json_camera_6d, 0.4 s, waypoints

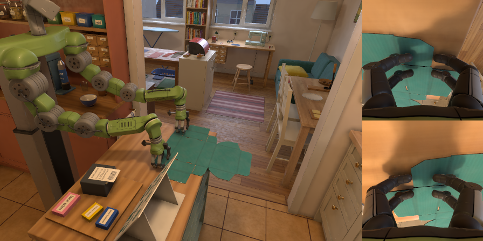R -95 222 1197, 17 83 53, 33 -56 76, 38, tips 18 -27 132, 18 26 131, -18 26 130, -18 -26 130. L 13 68 1464, 10 92 38, 33 -39 86, 37, tips 18 27 132, 18 -26 131, -18 -26 131, -18 26 131. Base. Camera 808, 3 -86 -51
{"right": {"position": [-0.095, 0.222, 1.197], "rotation": [-0.928, -0.050, 0.370, 0.333, -0.556, 0.761], "gripper": 0.038, "thumb": [0.018, -0.027, 0.132], "index": [0.018, 0.026, 0.131], "middle": [-0.018, 0.026, 0.130], "ring": [-0.018, -0.026, 0.130]}, "left": {"position": [0.013, 0.068, 1.464], "rotation": [-0.939, -0.037, 0.342, 0.329, -0.387, 0.862], "gripper": 0.037, "thumb": [0.018, 0.027, 0.132], "index": [0.018, -0.026, 0.131], "middle": [-0.018, -0.026, 0.131], "ring": [-0.018, 0.026, 0.131]}, "base": [0.000, 0.000, 0.000]}

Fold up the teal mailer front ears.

{"right": {"position": [-0.093, 0.216, 1.201], "rotation": [-0.927, -0.051, 0.372, 0.335, -0.560, 0.757], "gripper": 0.038, "thumb": [0.018, -0.027, 0.132], "index": [0.018, 0.026, 0.130], "middle": [-0.018, 0.026, 0.130], "ring": [-0.018, -0.026, 0.130]}, "left": {"position": [0.010, 0.068, 1.456], "rotation": [-0.940, -0.035, 0.340, 0.327, -0.380, 0.865], "gripper": 0.037, "thumb": [0.018, 0.027, 0.132], "index": [0.018, -0.026, 0.131], "middle": [-0.018, -0.026, 0.131], "ring": [-0.018, 0.026, 0.131]}, "base": [0.000, 0.000, 0.000]}
